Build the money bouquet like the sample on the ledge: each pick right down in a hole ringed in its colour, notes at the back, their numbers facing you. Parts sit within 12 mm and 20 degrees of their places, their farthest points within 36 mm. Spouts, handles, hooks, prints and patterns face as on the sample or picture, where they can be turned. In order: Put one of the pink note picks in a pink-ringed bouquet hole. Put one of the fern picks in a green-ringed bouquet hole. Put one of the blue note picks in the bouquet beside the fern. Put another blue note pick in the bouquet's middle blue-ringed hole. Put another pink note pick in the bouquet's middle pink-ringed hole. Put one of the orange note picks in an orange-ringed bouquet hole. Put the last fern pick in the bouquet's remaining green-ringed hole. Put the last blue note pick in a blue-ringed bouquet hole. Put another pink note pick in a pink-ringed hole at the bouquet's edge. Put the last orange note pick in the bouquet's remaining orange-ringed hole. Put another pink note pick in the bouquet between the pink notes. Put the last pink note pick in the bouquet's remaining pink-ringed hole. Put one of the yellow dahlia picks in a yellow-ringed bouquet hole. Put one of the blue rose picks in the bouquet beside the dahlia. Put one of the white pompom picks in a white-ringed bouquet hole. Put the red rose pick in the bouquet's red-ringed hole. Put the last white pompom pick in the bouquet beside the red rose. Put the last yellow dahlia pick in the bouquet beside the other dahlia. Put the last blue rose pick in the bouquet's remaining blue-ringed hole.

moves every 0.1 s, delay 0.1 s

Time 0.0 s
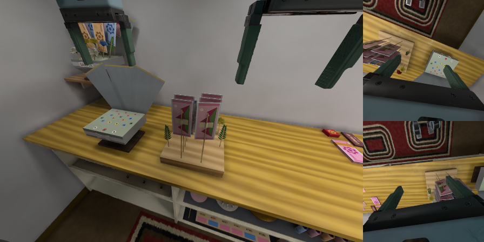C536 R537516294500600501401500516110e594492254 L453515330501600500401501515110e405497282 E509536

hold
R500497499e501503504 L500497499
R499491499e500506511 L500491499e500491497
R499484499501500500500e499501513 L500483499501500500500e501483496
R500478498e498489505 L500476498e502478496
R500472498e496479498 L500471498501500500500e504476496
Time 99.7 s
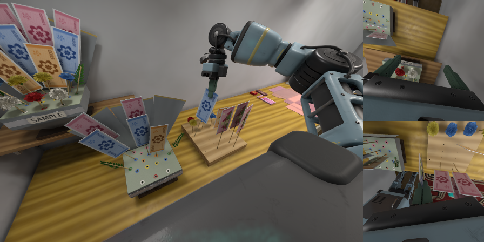C541 R529567364495596474570522568000e588529327 L365522297500600500410500457110e380503230 E474541

R479494490506469507500
R478496491506468507500
R477495491507469508500
R477494491507469508500
R477495490507470508500
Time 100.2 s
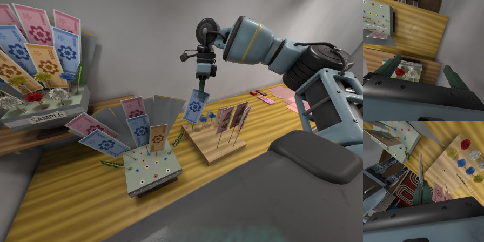C541 R516564358494599484509516598000e583527328 L365522297500600500410500457110e380503231 E474541

R475497489508470508500
R473500489508472508500
R472503488507476508500e493499502
R476506489505483506500
R481508491503490503500
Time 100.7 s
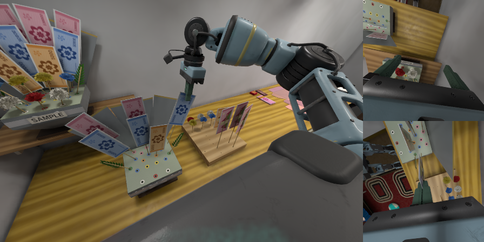C541 R502564352486599494461501592000e579527330 L365522298500600500410500457110e380503231 E474541

R487508494501496501500
R494504498500499501500
hold
hold
hold
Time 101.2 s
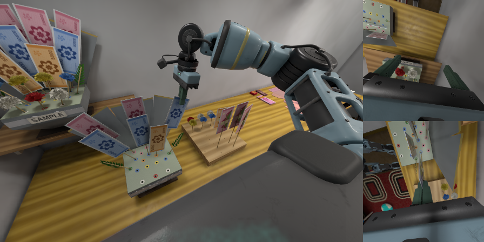C541 R498567351485599494457499590000e577528330 L365522298500600500410500457110e380503231 E474541

R499504499
R497508498
R497509498
R497508498
R496509498
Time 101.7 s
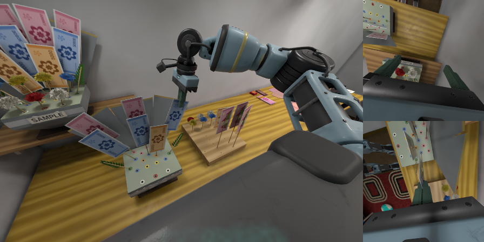C541 R497570350485599494457499590000e577530331 L365522298500600500410500457110e380503231 E474541

R496510498
R496511498
R495513498
R495514498
R494515497
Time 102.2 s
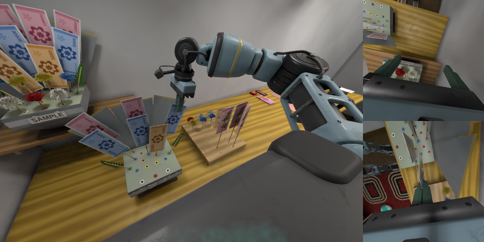C541 R495575349485599494458499591000e576531332 L365522298500600500410500457110e380503231 E474541

R494515497
R495513497
R497509498
hold
hold
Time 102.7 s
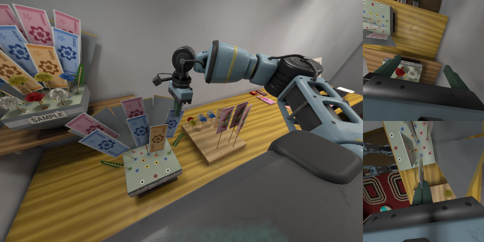C541 R493580348485599494457499591000e575534332 L365522298500600500410500457110e380503231 E474541

hold
R499502500500500499513
hold
R500502500500500500500
R500500500
R501494501
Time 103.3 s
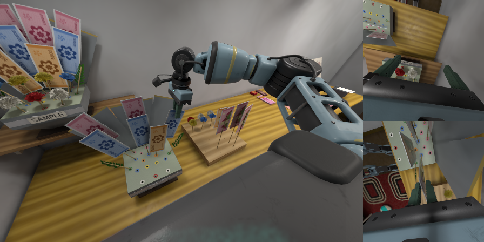C541 R493580348486599494457499590014e574534332 L365522297500600500410500457110e380503231 E474541

R503483501
R504477502
R504479502500501500500
R505482502499505499500e502489498
R508483503498509499500e504489497
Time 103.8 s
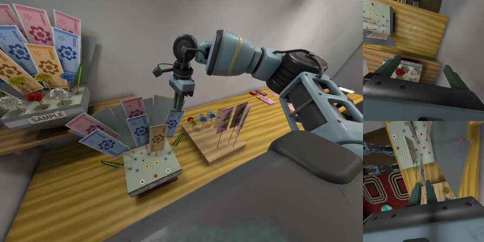C541 R495570349486599494460500592014e575529331 L365522297500600500410500457110e380503231 E474541

R512484504498515498500
R515485505498522497500
R518490504497527497500
R519494504497530497500
R519496504497533497500
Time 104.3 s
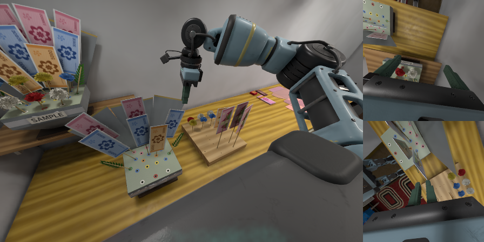C541 R502564351487599495497505600014e579526329 L365522297500600500410500457110e380503231 E474541

R518498503497533496500
R519499503497532496500
R519499503497533497500e513495493
R518500503498533497500
R518501503498533497500
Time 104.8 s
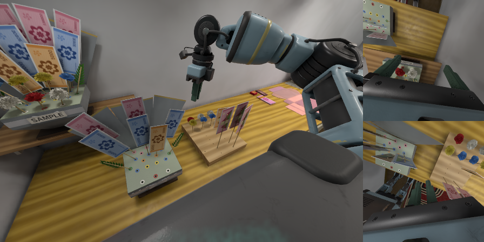C541 R513563353490599496557509582014e587525326 L365522297500600500410500457110e380503231 E474541

R518502503497533497500
R518501504498533497500
R518501504499533497500
R519502503498533497500
R518502502498532497500e511497493
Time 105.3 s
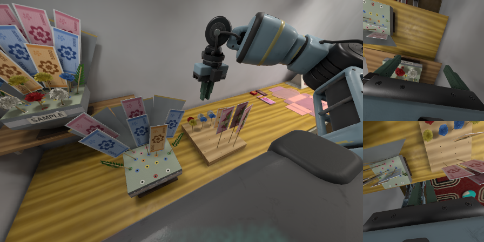C541 R524564355493600498596507526014e594525322 L365522297500600500410500457110e380503231 E474541

R518502503499532497500e511498493
R518502503499533498500e512501493
R519502503499533498500
R519503503500533497500
R519503503500533497500
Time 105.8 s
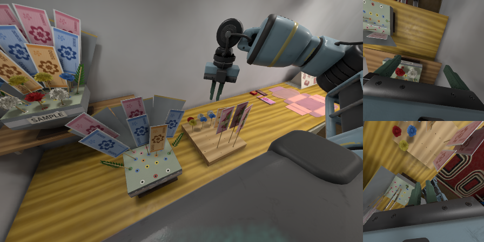C541 R533565356496600499595503470014e600525319 L365522297500600500410500457110e380503231 E474541

R520504504500533498500
R522506504500533498500
R523508503500531498500
R523510504500527499500
R520512504500520499500
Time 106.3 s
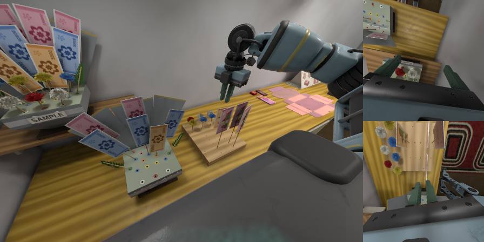C541 R546569358499600500557501418014e608529315 L365522297500600500410500457110e380503231 E474541

R517514503500512499500
R511511502500506499500
R505505501
hold
hold
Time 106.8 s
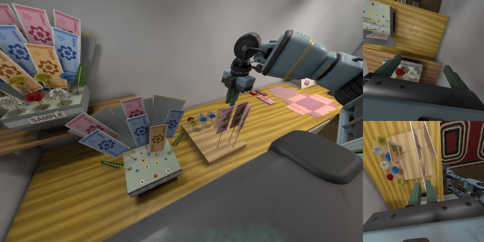C541 R551573359500600501547500412014e611532313 L365522297500600500410500457110e380503231 E474541

R500505499500501500500
R500512499
R501519500500501500500
R501522500e503503498
R501519499
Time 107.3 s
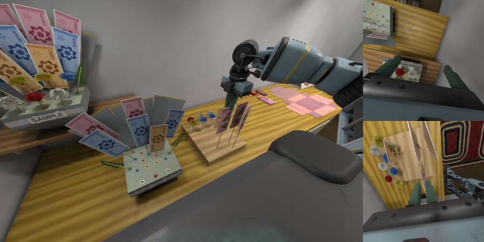C541 R551579359500600500545500411014e611534313 L365522297500600500410500457110e380503231 E474541

R500514499
R500509499
hold
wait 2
R500500500500500500487
hold
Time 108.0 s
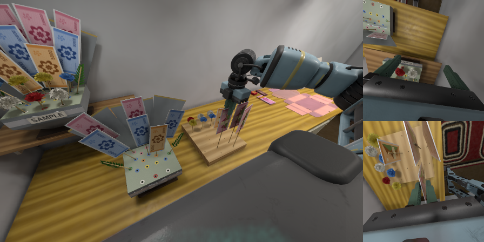C541 R552584359500600501545500411014e612535312 L365522297500600500410500457110e380503231 E474541

hold
hold
R500498500
R500495500
R500491500
